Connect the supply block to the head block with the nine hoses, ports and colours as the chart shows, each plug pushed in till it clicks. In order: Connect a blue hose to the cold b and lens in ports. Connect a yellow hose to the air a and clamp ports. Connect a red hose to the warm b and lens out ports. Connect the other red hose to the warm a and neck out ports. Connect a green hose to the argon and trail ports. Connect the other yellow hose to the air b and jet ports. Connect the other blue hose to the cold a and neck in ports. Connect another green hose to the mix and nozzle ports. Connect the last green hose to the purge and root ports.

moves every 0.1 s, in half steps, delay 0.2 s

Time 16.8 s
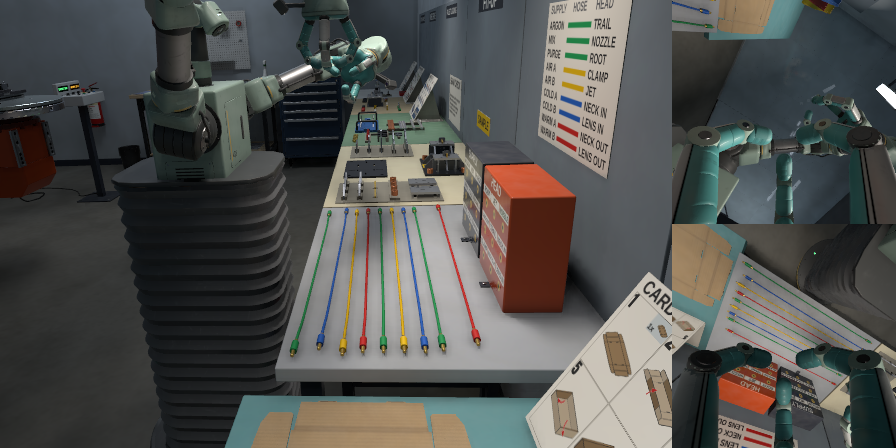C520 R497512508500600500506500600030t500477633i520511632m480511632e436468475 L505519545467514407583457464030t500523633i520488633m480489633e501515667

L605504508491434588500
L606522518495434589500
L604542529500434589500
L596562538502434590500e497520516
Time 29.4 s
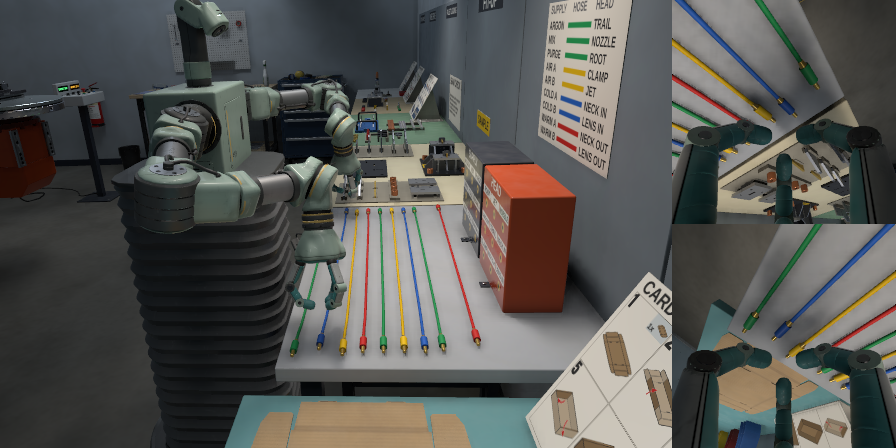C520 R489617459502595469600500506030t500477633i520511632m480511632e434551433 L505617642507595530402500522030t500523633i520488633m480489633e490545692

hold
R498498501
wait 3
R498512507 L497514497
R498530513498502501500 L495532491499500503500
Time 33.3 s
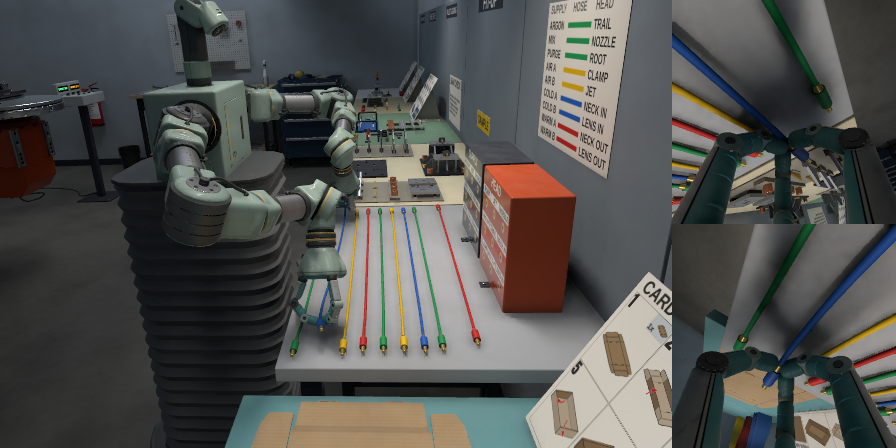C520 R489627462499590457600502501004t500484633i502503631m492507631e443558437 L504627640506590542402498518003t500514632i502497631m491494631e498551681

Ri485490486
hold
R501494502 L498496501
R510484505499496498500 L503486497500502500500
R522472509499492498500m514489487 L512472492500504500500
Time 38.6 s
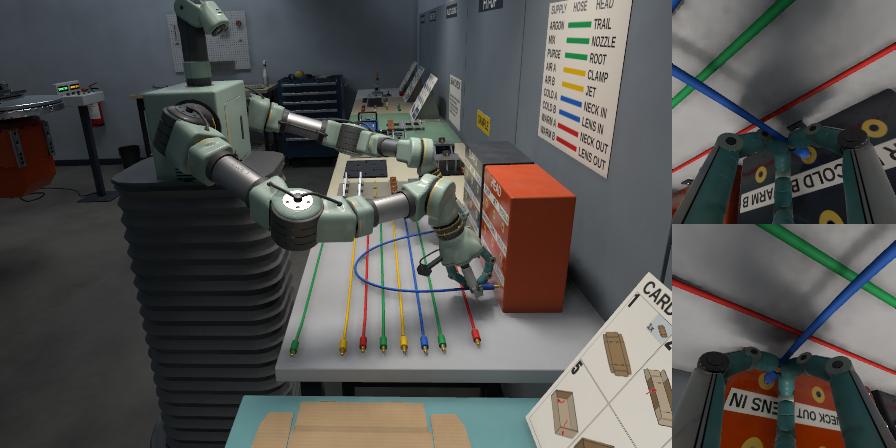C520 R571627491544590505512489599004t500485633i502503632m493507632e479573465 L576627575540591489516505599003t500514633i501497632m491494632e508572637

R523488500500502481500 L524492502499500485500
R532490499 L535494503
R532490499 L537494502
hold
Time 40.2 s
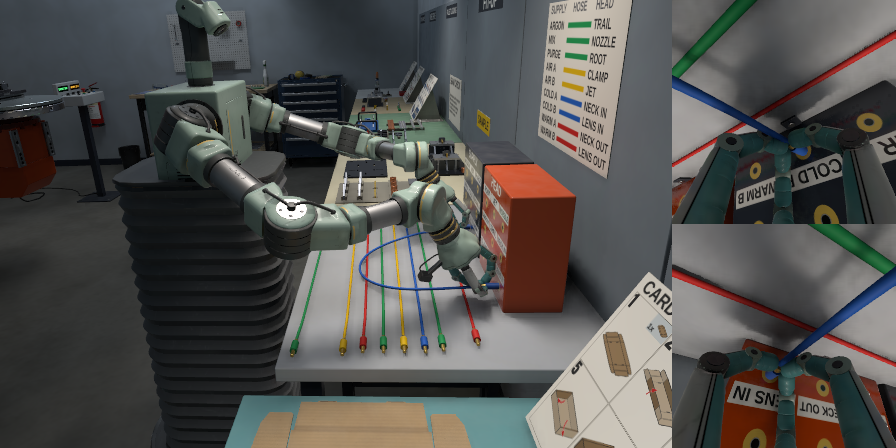C520 R573626491554584504512488599004t500485634i502503632m493507632e475576463 L578627575549587488516504599003t500514633i501497632m492494632e508574639

hold
R496492501t500520485i479486477 L496494501i480514478
R498492501t500514490i487491485m513489486 L498494501t500487491i488510486m513509487
R501492502t500502497i504500496m499497495 L501494502t500500497i504500496m500501496
Rt500493499i516507500m488503500 Lt500508499i517493500m490496500
Rt500492500i519508501m487504501 Lt500509500i520491501m489495501
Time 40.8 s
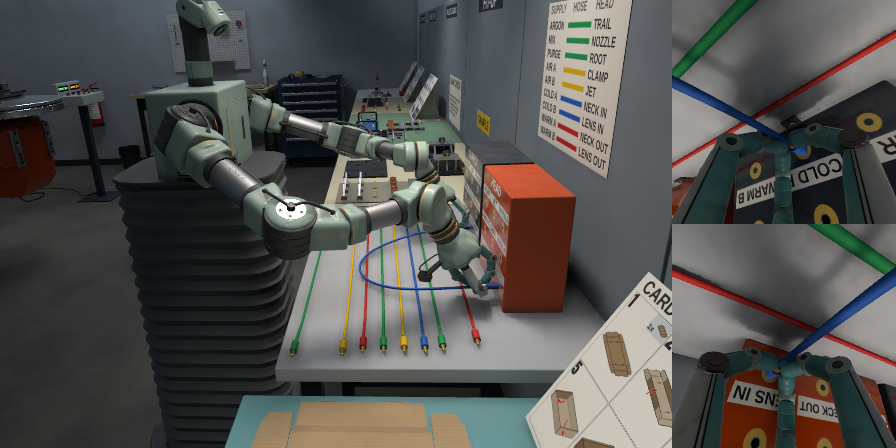C520 R573626491554584504512487599004t500485634i502503632m493507632e475576463 L578626575549587488516504599003t500514633i501497632m492494632e507574639

R496494501t500492500i519509502m488504502 L497494503t500509501i521491503
R490486501t500496500i508504501m492503501 L491486505t500506501i509495502
R484474502t500499499i502501500m492503501 L481474507500498500500t500501500i502499500
R470458500499500504500 L469458509499492503500i498501500
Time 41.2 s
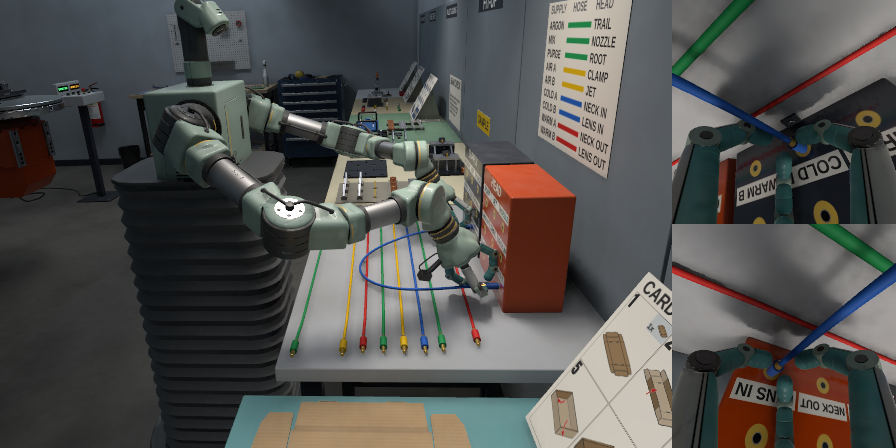C520 R573625491555583504512488599028t500476633i521511632m484510631e475576463 L578626575549586488516504599030t500524633i521488632m482489632e507574639

R457448498499502509500t500501500i498500500m494502502 L457448511498486505500t500498500m499500500
R444446497497506516500m499500501 L444446516494474508500
R433450492497512520500m502499500 L437450525493464511500
R426462482498524520500 L432460541493456511500
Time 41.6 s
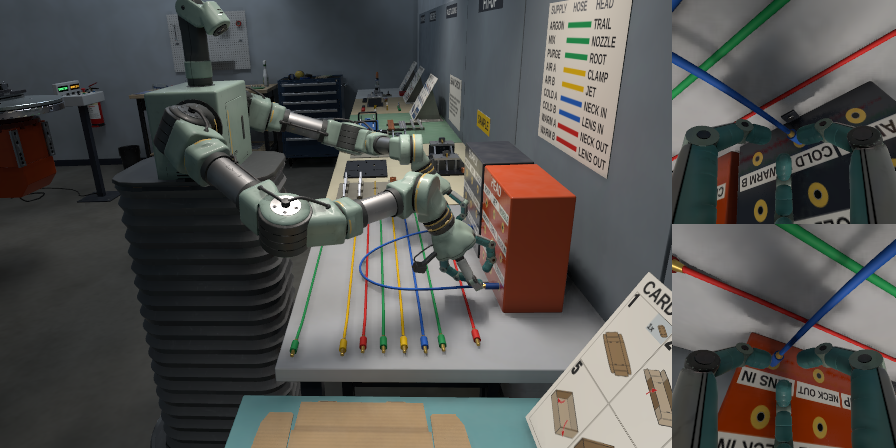C520 R569620491553585504512488599033t500477632i521512632m477513633e474574460 L574621576548587490512505599030t500523633i520488632m481489632e508572642

R420472473500534517500m503499499 L428474555496452512500
R417484464498542513500 L427484568500450511500
R416490460500548511500m501500500 L425490575501448510500
R417494457500550511500 L426492579501448508500
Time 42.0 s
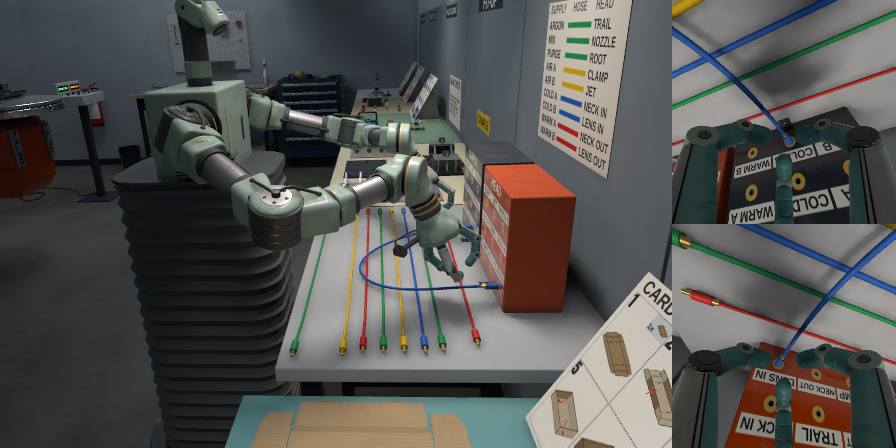C520 R559615487545589497525491596031t500477633i520512632m479512632e471568456 L564615582545589497490508599030t500523633i520488632m480489632e508569647

R416494455499552509500 L427494581501446508500
R416496455499552509500 L426496584501446508500
R416496455499552509500 L426498584501446508500
R416498455501552508500 L426498584501446508500
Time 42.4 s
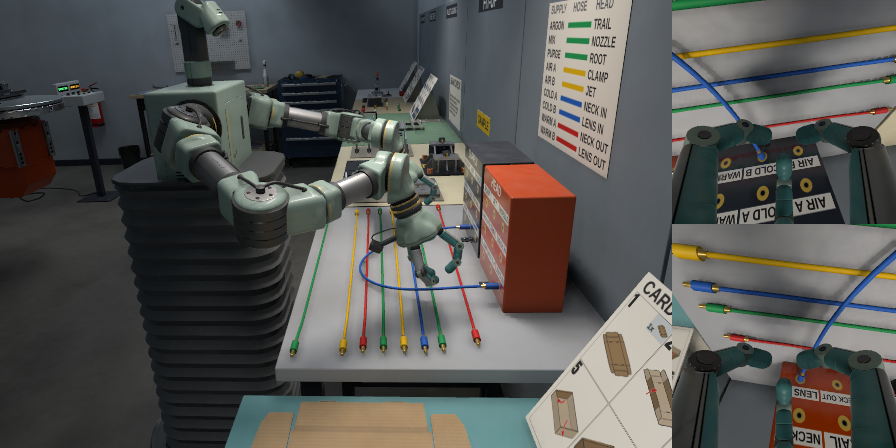C520 R546614480539591486549493587031t500477633i520512632m480512633e466565450 L554614593541591508464508593030t500523633i520488632m480489632e507566654

R418500453501552508500 L425500582501448508500
R418502453503552508500 L427502581501448508500
R416502453503552508500 L425502582501448508500
R416504453503552508500 L426504584499446509500e482474551
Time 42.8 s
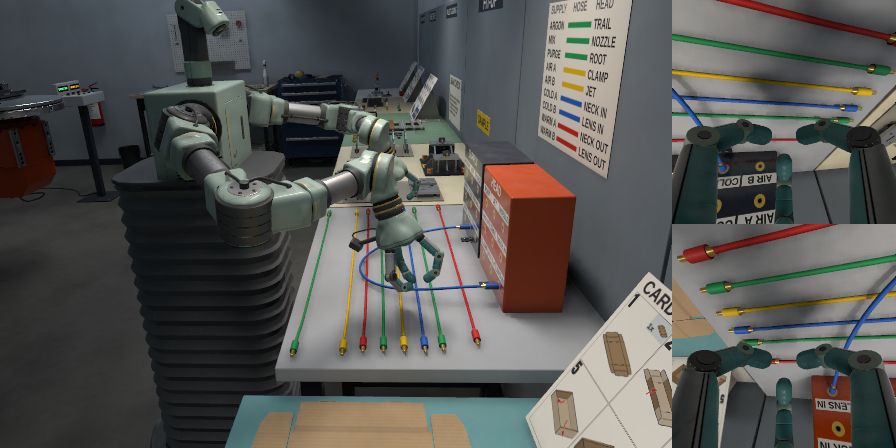C520 R534615473530593477570495571031t500477633i520512632m480512633e460562446 L543614605533592518440506580030t500523633i520488632m480489632e506560662

R416504453503552508500 L426506584498446507500
R416506453503552508500 L426508584498446507500
R416506453502552506500 L426508584498446507500
R416508453504552505500 L426508584498448507500
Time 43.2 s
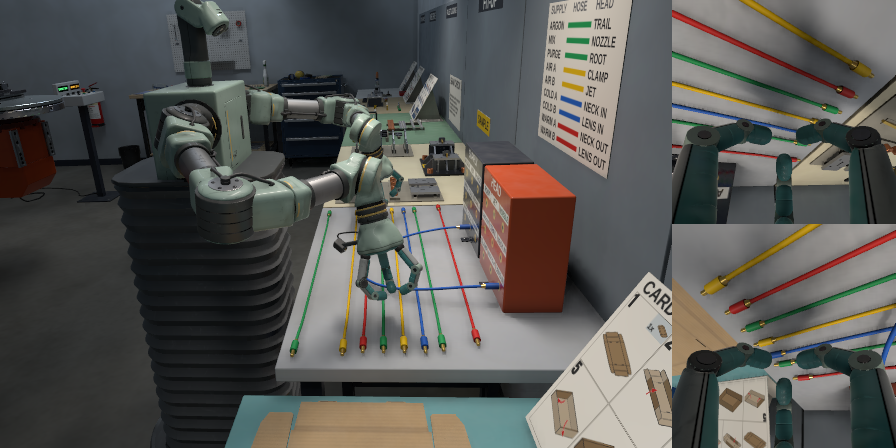C520 R521616466520594472587497550031t500477633i520512632m480512633e453559441 L532615618524594526421504561030t500523633i520488632m480489632e504555670

R418508453504552505500 L429508580498448505500
R423508457504548505500 L433508575498452505500
R432506463504542505500 L439506566498456505500
R445504471501534504500 L451504553498466505500
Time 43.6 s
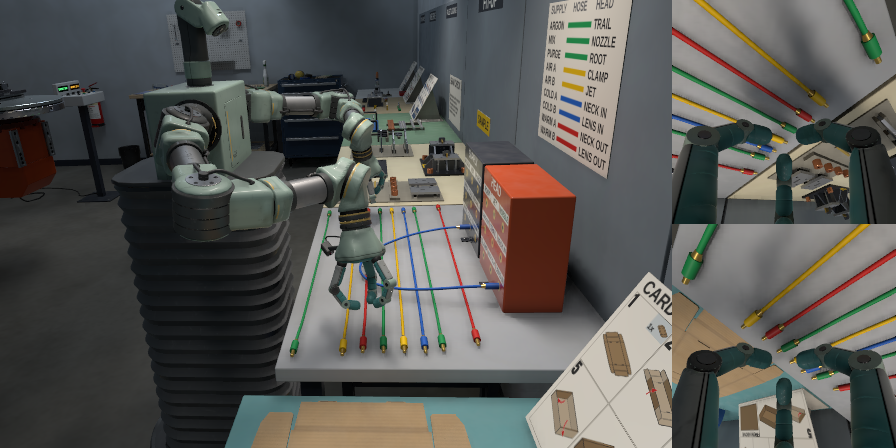C520 R509617458510595469597498525031t500477633i520512632m480512633e446556438 L521617630514594530407502538030t500523633i520488632m480489632e499551679

R458502479501524504500 L463502541497474503500
R474500488501516502500 L477502525
hold
hold
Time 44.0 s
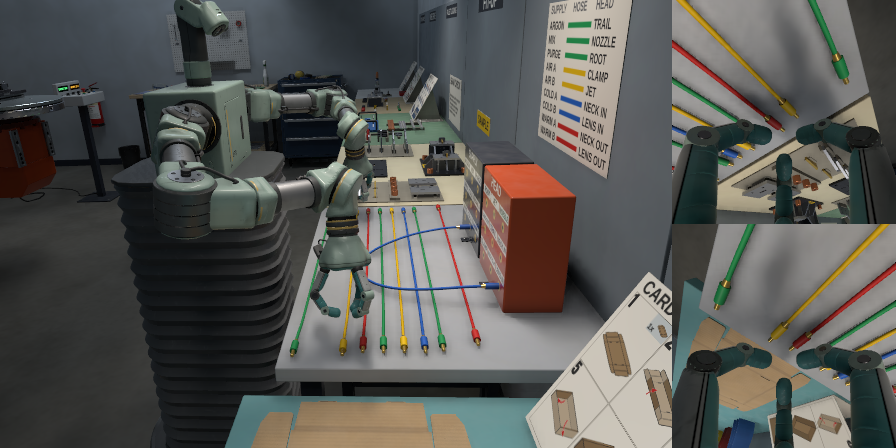C520 R501618454503595470600500508031t500477633i520512632m480512633e440554435 L513618638506595530402500520030t500523633i520488632m480489632e494550687

hold
hold
R496512506500502500500 L497514497502498499500
R495530510500504500500 L495530491
R495556515 L493556487e508550480
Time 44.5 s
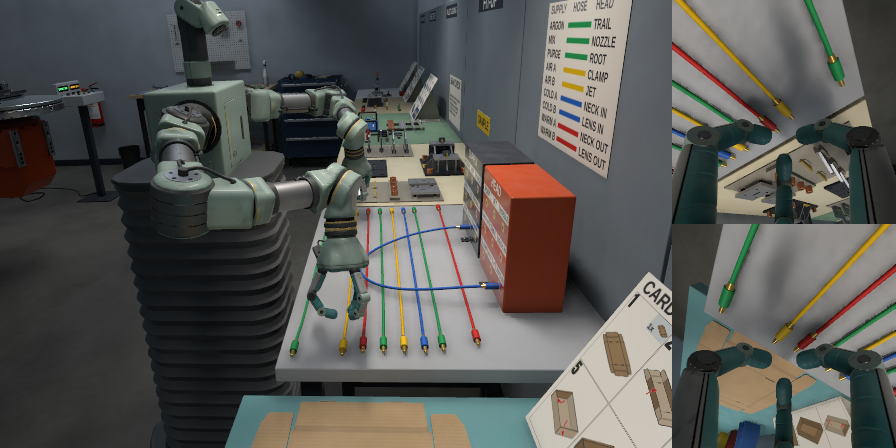C520 R500618453501595470600500505031t500477633i520512632m480512633e439554435 L512618639505595530402500518030t500523633i520488632m480489632e493550688

R495572517498506501500 L495572485500498500500
R495572515 L496574489500498500500
R495562510t500504500i497498500m504498500 L496564495t500496500i497502500m503502500
R496544506t500512500i490494500m510494500 L497548499t500488500i490506500m510506500
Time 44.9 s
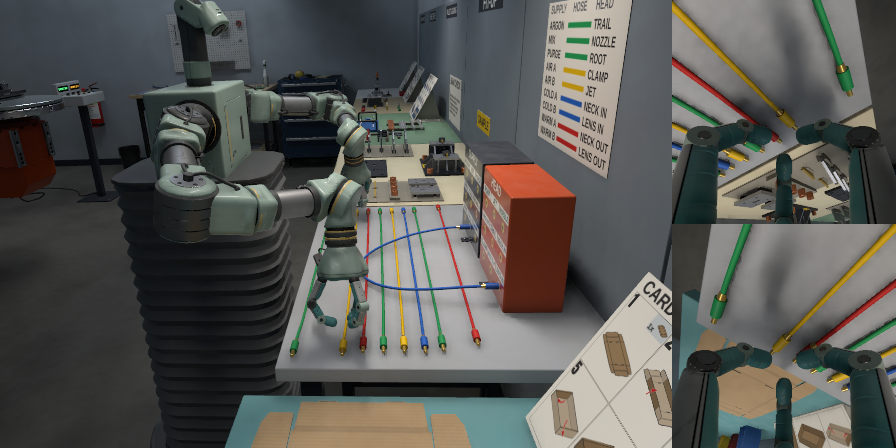C520 R499625454501595470600500503031t500477633i520512632m480512633e440557436 L512625637505595531402500517030t500523633i520488632m480489632e494555686

R497532503t500504500i496497500m504497500 L496532501t500496500i496502500m504502500
R496520501t500503500i496497500m505497500 L498520501t500497500i496502500m504502500
R498514501t500499500i496497500m501499500 L496514501t500501500i496503500
Rt500499500i497498501m500499500 Lt500501500i497502501m500501500
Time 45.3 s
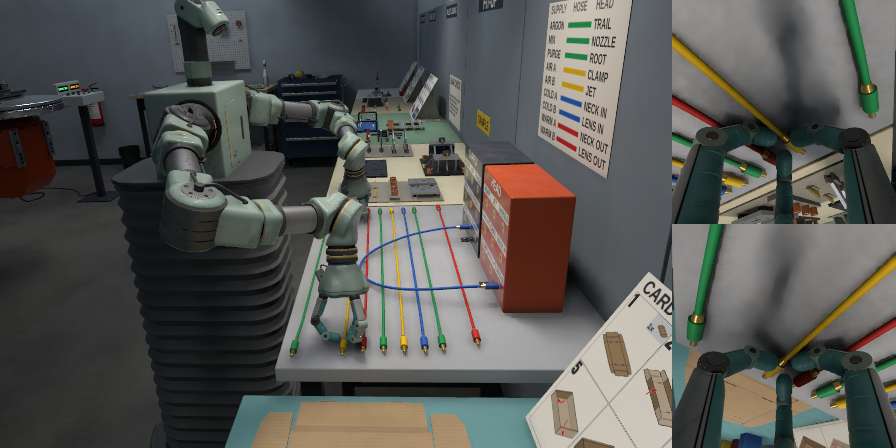C520 R499633455500595469600501501016t500485633i514508633m486509633e441560437 L512633636505595531401500517016t500516633i514492633m486492633e494561685

R497510499500500500500
Ri497497501 L498510505i497503501
hold
Ri498498501 Li498503501
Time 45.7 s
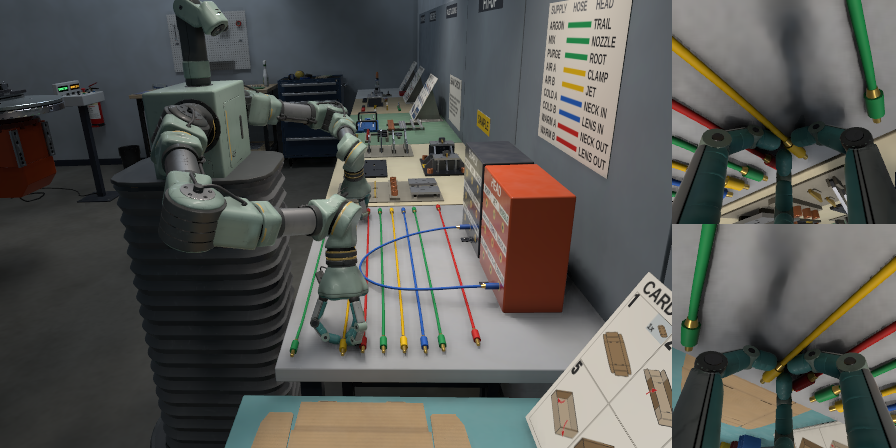C520 R499634456501595470600499502015t500482633i510507631m486508633e441561437 L512634636506595530401501517015t500517633i510493632m486492633e493562685

Ri498498501 Li498503501
Ri498498501 Li498503501
Li498502501
Ri498497501 Li498503501
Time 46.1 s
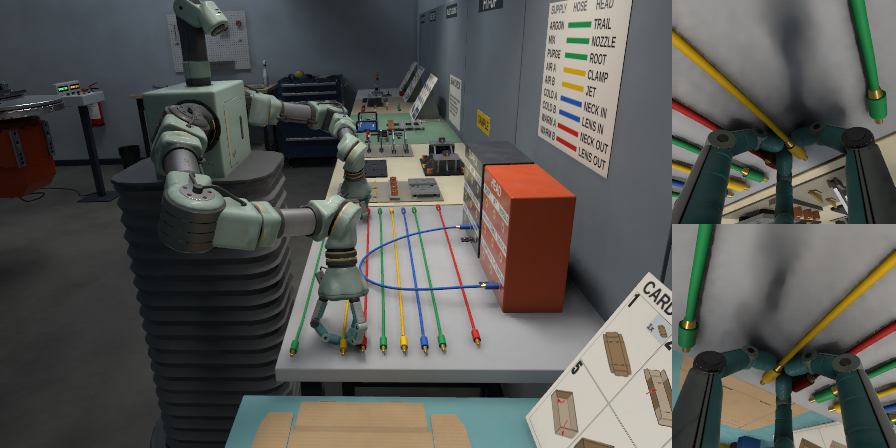C520 R499634456502596470600499502013t500482633i507505631m486508633e441561437 L512634635506595529401501517012t500518633i506495631m486492633e493562685

Rt500502499i501499500m502500499 Lt500495498i498503498m505503497
Rt500508495i494495494m510495493 Lt500488493i490507490m514508490
Rt500515491i486490486m518490486 Lt500482488i484511482m521512482
Rt500518488i482488481m521487481 Lt500481487i483512481m520512482
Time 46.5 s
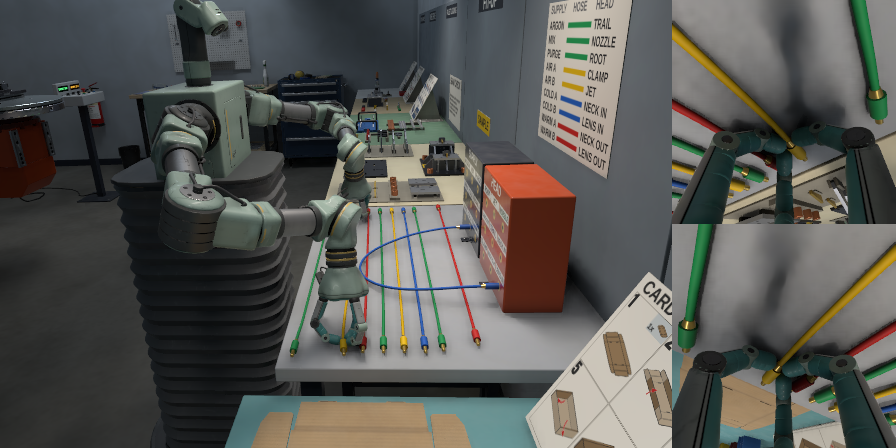C520 R499634456501595470600499502011t500482633i504504632m486508633e441561437 L512635636506595530401501517009t500518633i503496631m486493632e493562685

Rm518487483 L496504506i483512482
R496496499492500503500m517487484 L495496504507500502500
R496484501489500504500 L496486501511500502500i482512482m517513484
R497470503482500504500t500517488i482488482 L496470499517500500500
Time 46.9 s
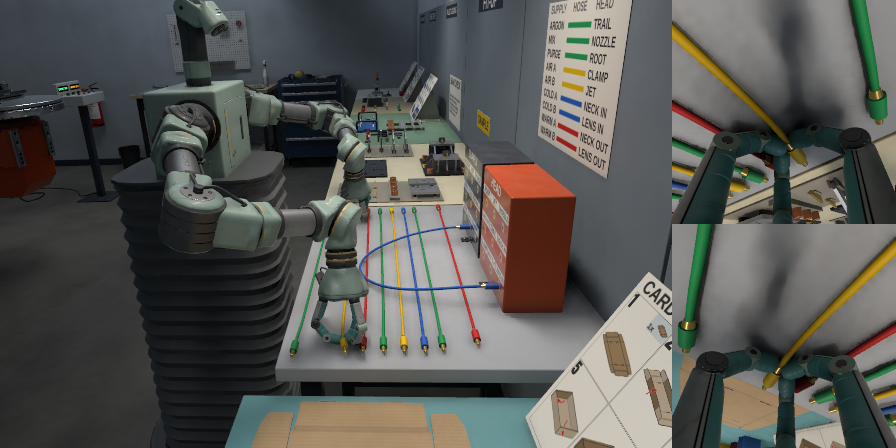C520 R499635456501595470600499502005t500485631i503504629m492508630e441561437 L512635636506595530401501517004t500515632i503496630m492492630e493562685

R498456505478500504500 L498458494521500499500m518513483
R498452507479500501500i481487482m517487483 L496454495521500499500t500482487i481513481
R498458507481500500500t500515490i485489486m514489487 L496458495518500498500t500485490i485511486m514511487
Rt500513492i486490488m512490489 L497472499513500500500t500487491i486510488m513510489
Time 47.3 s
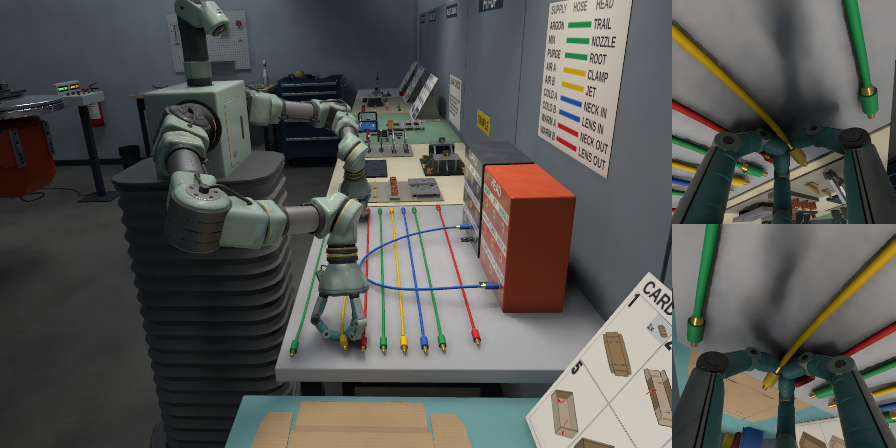C520 R499632456500593464600501501004t500485632i503504630m493508630e443561438 L512632635505593536401499516004t500515632i503496630m492492630e496559681

R499482504 Lt500486491
L498492501
Rt500514491m513489488 Li486510487
L498496501
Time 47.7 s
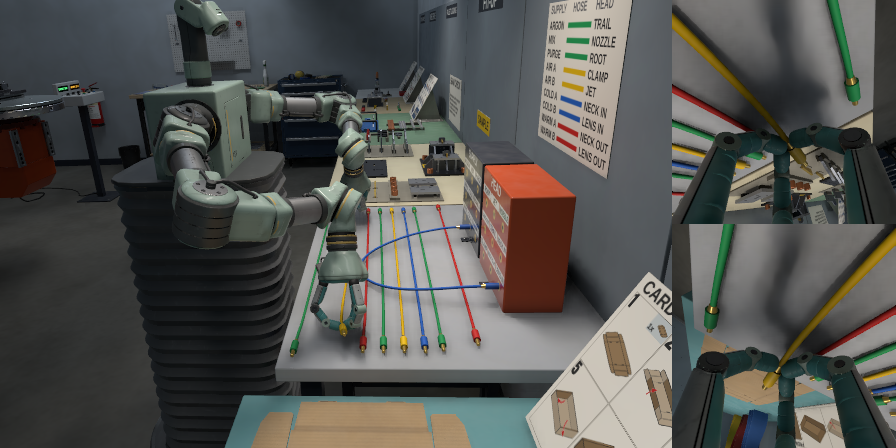C520 R499627456500590457600501501004t500485632i503504631m493508631e446560438 L512627635506590543401498516004t500515633i503496631m492493631e501553676

hold
R501494502 L500496500
R506484506500496500500 L506486498499502498500
R519472510500492500500 L516472492499506498500e504492494
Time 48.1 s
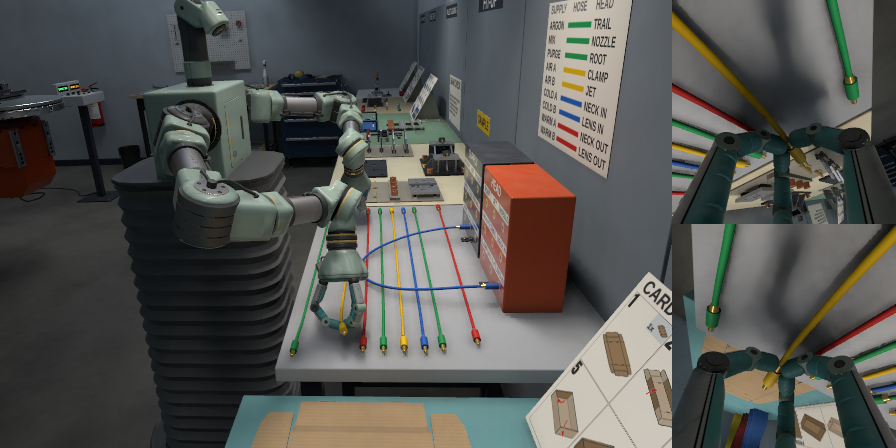C520 R499627457500590456600501501004t500485633i503504631m493508631e446560438 L512627635505590544401498516004t500515633i503496631m492493631e501553676

R535454520499482498500 L531454485501516496500
R550440527497474499500 L543440478501526496500m513511488
R561436536497464499500 L554438479501536497500
R569440539497456497500 L561442481501542497500
